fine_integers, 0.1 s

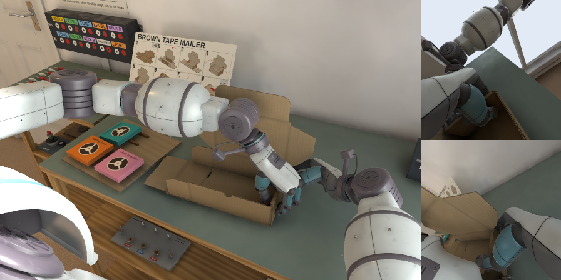R 716 -243 60, -36 87 -34, 92 26 -30, 45, tips 34 15 153, 22 106 155, 8 54 92. L 638 -272 37, 1 0 -100, 0 100 0, 3, tips 23 -38 152, 27 -63 153, 5 -60 153. Base. Camera 56 -500 710, 66 47 -59, 54 -84 -6
71607,-24284,5962,-13392,-14327,-5703,4491,3417,1467,15347,2189,10592,15450,831,5404,9176,63828,-27219,3710,32,31315,-38,253,2284,-3845,15216,2653,-6294,15282,509,-5982,15324,0,0,0

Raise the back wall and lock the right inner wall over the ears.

71442,-24421,4270,-13296,-14342,-5653,3147,2139,1605,15333,2153,10141,15456,833,5406,9146,64010,-27180,3009,-31,31370,-18,0,2342,-6432,14321,2840,-4871,14619,679,-4980,14799,-4,-14,-2
